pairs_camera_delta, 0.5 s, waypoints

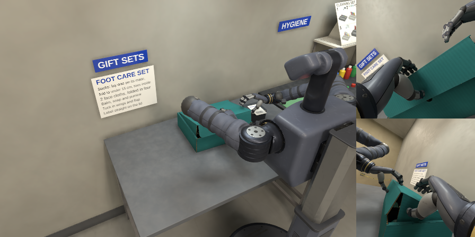R 406 -63 1498, -73 68 3, -65 -69 -34, 60, tips 15 9 124, 21 84 125, 4 84 125, -12 84 122, -27 87 109. L 263 10 1424, -22 26 94, 30 93 -19, 63, tips 15 -7 124, 21 -85 126, 4 -85 125, -13 -83 121, -27 -84 109. Base. Camera 1809, -3 -81 -58

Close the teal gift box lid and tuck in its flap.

R: position x=+0 y=+0 z=+0 grip=+1 thumb thumb_x=+0 thumb_y=+0 thumb_z=+0 index index_x=+0 index_y=+0 index_z=+0 middle middle_x=+0 middle_y=+0 middle_z=+0 ring ring_x=+0 ring_y=-1 ring_z=+0 little little_x=+0 little_y=+0 little_z=+0 | L: position x=-2 y=-6 z=-1 rotation rx=-1.8 ry=+0.5 rz=-0.7 grip=-23 thumb thumb_x=+1 thumb_y=-11 thumb_z=+0 index index_x=+0 index_y=+5 index_z=+0 middle middle_x=+0 middle_y=+4 middle_z=+0 ring ring_x=+0 ring_y=+5 ring_z=+0 little little_x=+0 little_y=+5 little_z=+0 | base forward=+0 left=+0 turn_left=+0.0
